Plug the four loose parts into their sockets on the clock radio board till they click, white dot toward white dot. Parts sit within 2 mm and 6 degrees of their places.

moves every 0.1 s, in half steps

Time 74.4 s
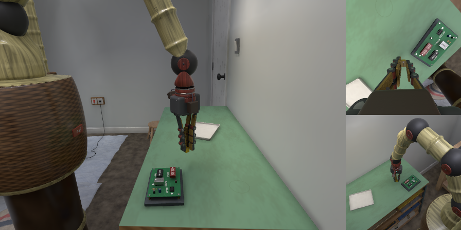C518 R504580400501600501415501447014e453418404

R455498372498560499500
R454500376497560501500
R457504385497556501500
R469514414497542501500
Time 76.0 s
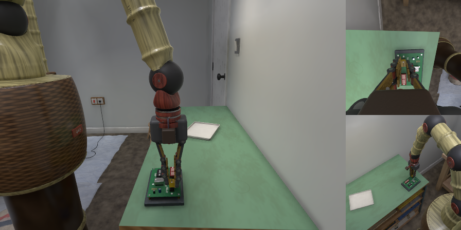C518 R492586366501600500400501500014e449422382

hold
hold
hold
R496500501500502500500
R496502501
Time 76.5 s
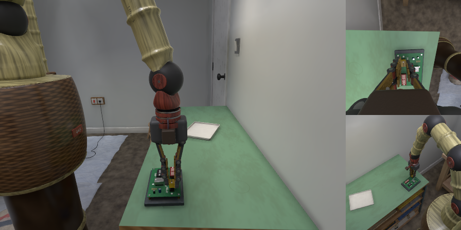C518 R492587366501600500400501501014e450422382

R496506501
R497506501
R497506501
R499502502
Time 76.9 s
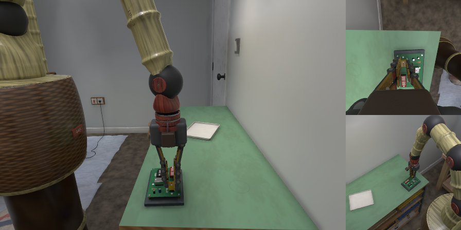C518 R492589366501600500400501501014e450424381

R497500501
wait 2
R497502501
R496508501
R493512502
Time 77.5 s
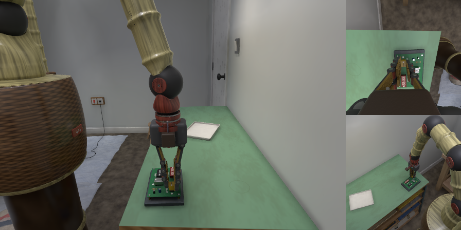C518 R492589366501600500400501501014e450424381

R493518502
R493520502
R492522504
hold
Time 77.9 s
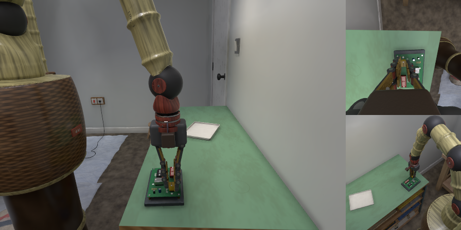C518 R492589366501600500400501501014e451425381

hold
R493512502
R495504503
R496498501
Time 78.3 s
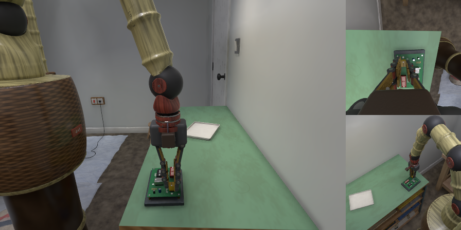C518 R492589366501600499400501501014e451425382

R497494501
hold
R497492501
hold
hold
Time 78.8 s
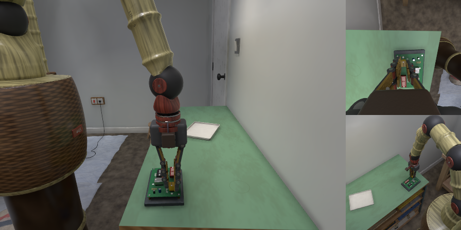C518 R492589366501600500400501501014e450424382

R497496501
hold
hold
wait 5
R497496501500500500510
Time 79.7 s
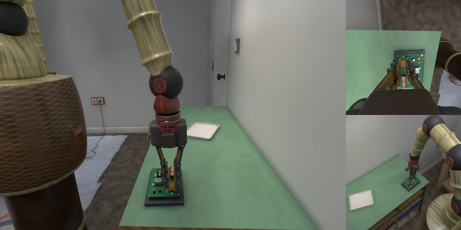C518 R492589366501600499400501501014e450424382

R497496501500500500507
hold
hold
hold
